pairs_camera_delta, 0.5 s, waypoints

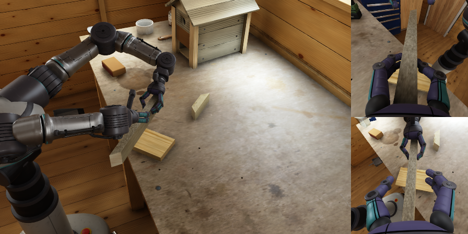R -110 -9 873, 14 -9 99, 97 20 -12, 50, tips 0 -31 96, 8 30 97, -8 30 97. L -82 -24 976, -30 86 -40, -95 -21 24, 15, tips 0 13 94, 8 -14 96, -8 -14 96. Camera 735, -1 -76 -65

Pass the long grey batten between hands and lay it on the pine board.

R: position x=+3 y=+21 z=+42 rotation rx=+0.3 ry=-0.6 rz=+1.1 grip=-21 thumb thumb_x=+0 thumb_y=+9 thumb_z=-1 index index_x=+0 index_y=-8 index_z=-1 middle middle_x=+0 middle_y=-8 middle_z=-1 | L: position x=+0 y=+0 z=+0 rotation rx=-0.1 ry=-0.1 rz=+0.0 grip=-15 thumb thumb_x=+0 thumb_y=-29 thumb_z=-21 index index_x=+0 index_y=+27 index_z=-15 middle middle_x=+0 middle_y=+27 middle_z=-15
